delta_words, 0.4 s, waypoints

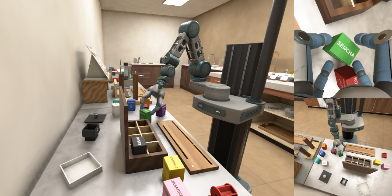R 9 297 766, -46 79 -41, -66 0 75, 68, tips 0 -43 158, 43 0 158, 0 44 157, -44 0 158. Camera 376, 1 28 96, 100 -2 0

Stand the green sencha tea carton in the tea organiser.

R right 0 cw 1 close 11t500506500i495500500m500495500r506500500
